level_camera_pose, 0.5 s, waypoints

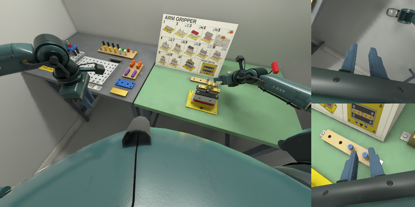R 361 499 526, -26 71 66, 93 0 37, 22. L -249 378 272, 0 100 0, 11 0 -99, 24. Base. Head -6 55. Camera 560, 0 82 57, 100 0 0
R590625381474571566593500537022 L438594318500600500511500401024 B500500500 E500500

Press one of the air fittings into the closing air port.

R590632383474571566593501536022 L438595318
